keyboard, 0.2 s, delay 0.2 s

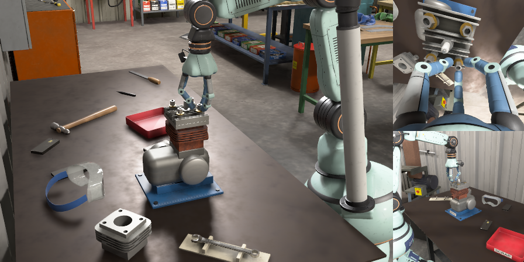R 7 444 1166, 0 100 0, 100 0 6, 24, tips 0 -20 147, 17 10 146, -17 10 147. Base. Camera 711, 0 41 91, 100 0 0

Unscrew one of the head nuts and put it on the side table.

> r5 e22
